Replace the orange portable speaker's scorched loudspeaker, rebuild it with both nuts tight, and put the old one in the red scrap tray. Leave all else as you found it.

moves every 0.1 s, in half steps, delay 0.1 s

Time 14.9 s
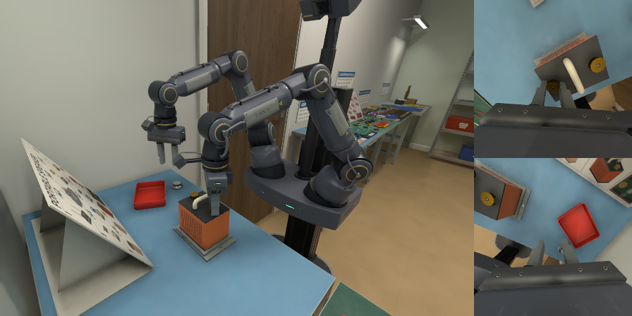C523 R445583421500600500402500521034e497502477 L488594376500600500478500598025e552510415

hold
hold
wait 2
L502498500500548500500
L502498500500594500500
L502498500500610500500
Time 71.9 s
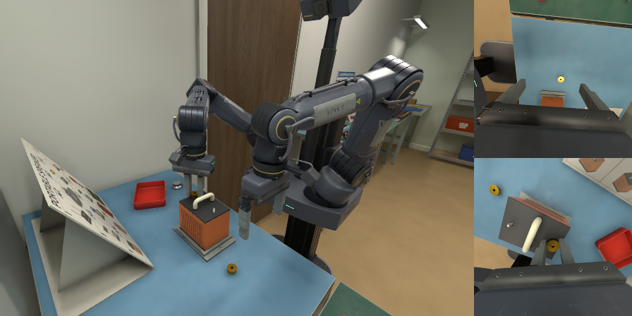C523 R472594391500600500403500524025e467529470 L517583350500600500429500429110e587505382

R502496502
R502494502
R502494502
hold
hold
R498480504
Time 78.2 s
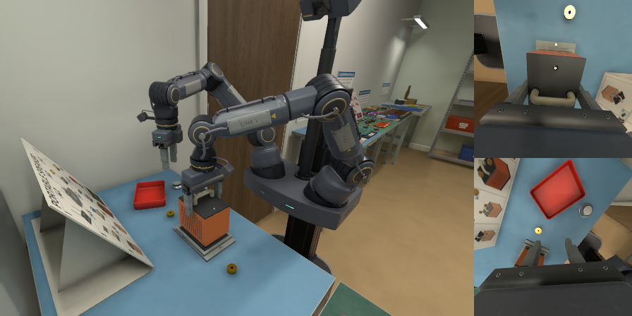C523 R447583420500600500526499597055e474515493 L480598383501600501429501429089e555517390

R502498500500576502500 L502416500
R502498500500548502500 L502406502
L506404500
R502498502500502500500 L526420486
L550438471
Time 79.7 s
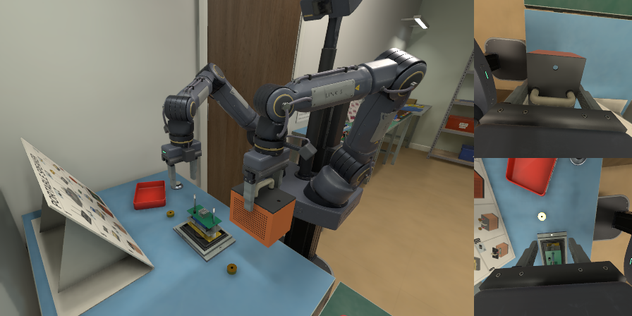C523 R465592400500600501571500571062e475518474 L520581361500600500429500429089e591502386

R557526439498500500500 L504588502
R549522447 L502580502
R535514465 L500560502
R522508478 L500542502
R512502490 L502526504
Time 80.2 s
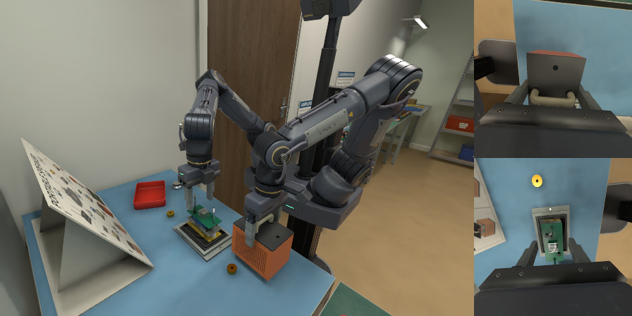C523 R477598386500600500571500571062e477521463 L520602360500600500429500429089e586505382

L502518502500500500521
hold
L500500502
hold
hold
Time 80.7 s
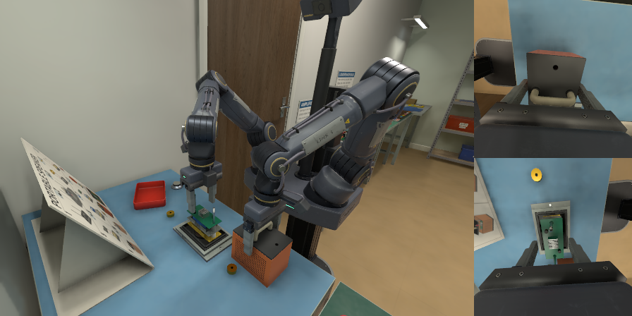C523 R479598385500600500571500571062e478522462 L521607360500600500429500429105e584507381

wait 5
R500500504
L500498504
hold
hold
hold
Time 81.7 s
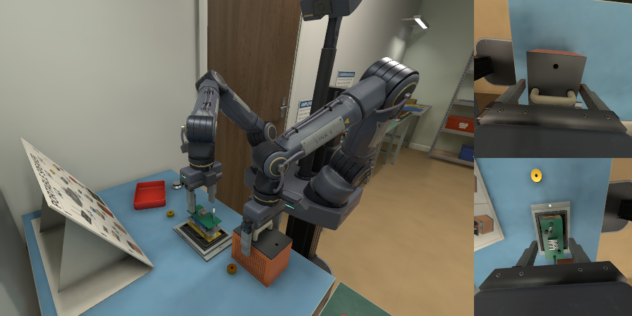C523 R478599385500600500571500571062e478522462 L520606361500600500429500429110e584506381

R500518502 L502482500
R500538502 L502458500
R500550504 L500432502
R500552502 L498418500
R500544502 L486428496
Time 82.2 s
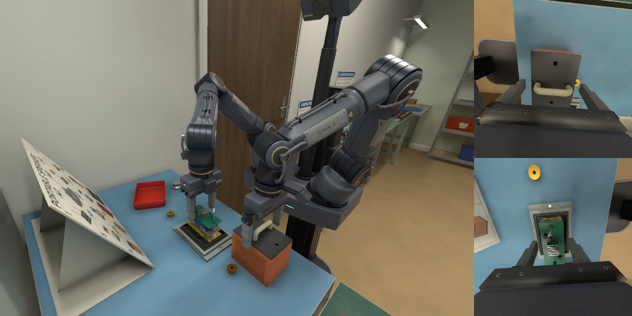C523 R478606385500600500571500571062e476524461 L520598361500600500429500429110e587504383

R502532502500500500481e488520492 L472446494
R500516502 L468472494
L474492496
L486498498
hold
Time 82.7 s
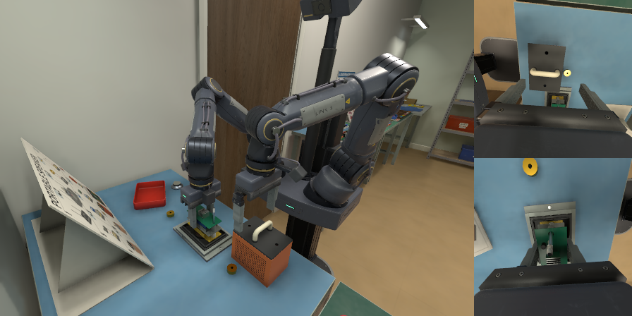C523 R478613386500600500571500571048e474527459 L514587359501600500429500429110e585505384

hold
hold
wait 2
R502484500
R502466500
R502442502
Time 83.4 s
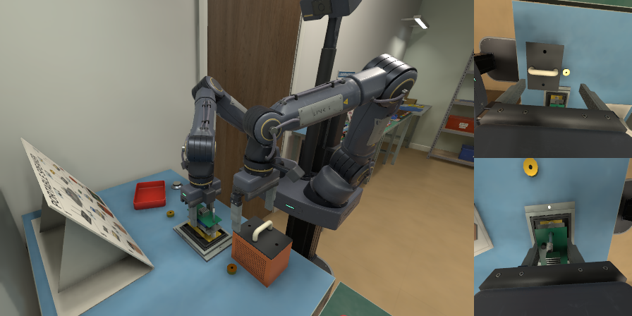C523 R478611386500600500571500571048e475527459 L513587359500600500429500429110e584505384

R500422502
R500408500
R496406500
R472426506
R440452507
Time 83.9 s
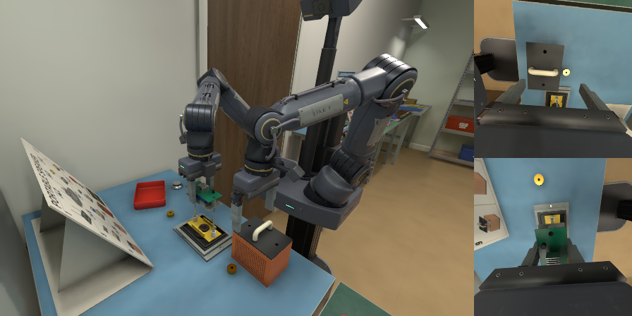C523 R476588386500600500571500571048e479519464 L514587359500600500429500429110e584505384

R416478509
R406494509
R402498511
R404502511 L500500502500500500460
R416526509 L490500510496500498460
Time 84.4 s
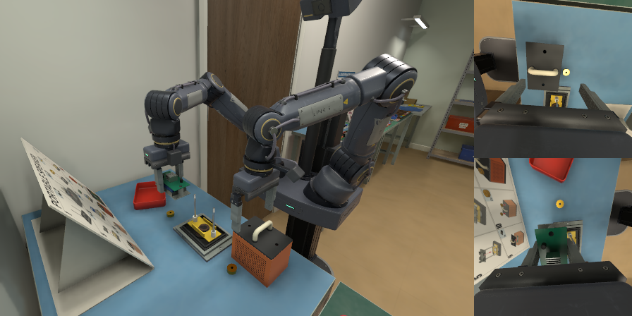C523 R453585388501600500571500571048e475524464 L513587359500600500429500429110e584505384

R430552507 L474502520492500494460
R460574505e472544494 L454504531488500488460
R486590502 L439508543484500484460
R500596502 L433508549482500482460
R502594502 L433508547482500482460
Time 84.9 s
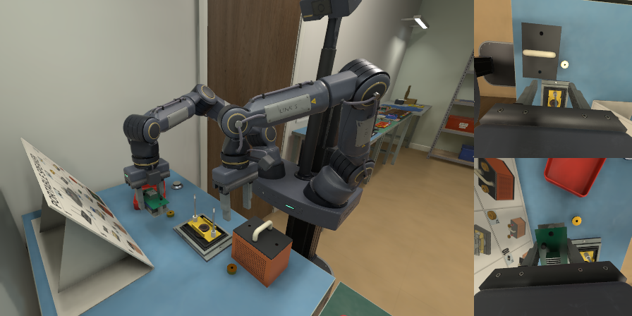C523 R440607389500600500571500571048e467536462 L500588368513599488429500429047e567509389

R502578502 L443506539484500486500
R504564500 L453504533486500488500
R504542500 L468502524490500492500
R504528500 L480502516494500496500
R502516500 L492500508498500498500
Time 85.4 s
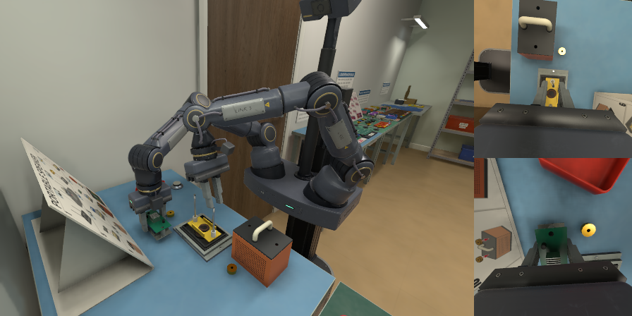C523 R440622389500600500571500571048e465541460 L488590376522595478429500429021e553516396

R502510502500500500511
R502504502
R502500500
hold
hold
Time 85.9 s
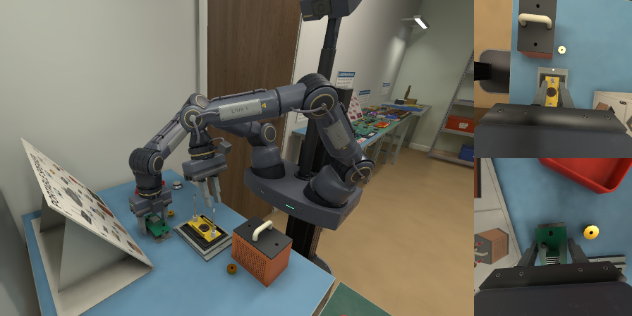C523 R440625389500600500571500571059e464542460 L488590376523595478429500429021e551517397

hold
hold
hold
L504498498
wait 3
R502480500 L502520500
R502456500 L502546500
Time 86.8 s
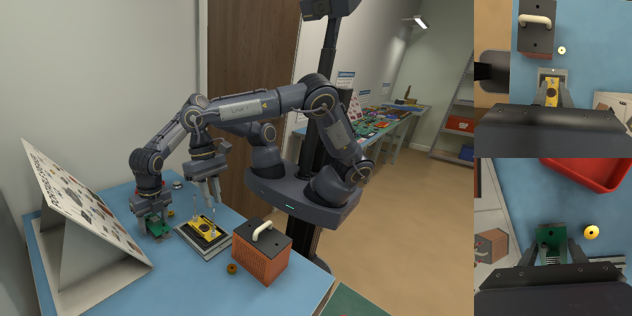C523 R440624389500600500571500571059e464542460 L488590376523595477429500429021e551517397

R502426500 L502570500
R504406502 L502582500
R504396500 L504576500
R504396502e514474504 L504560500
R504404518 L502542500
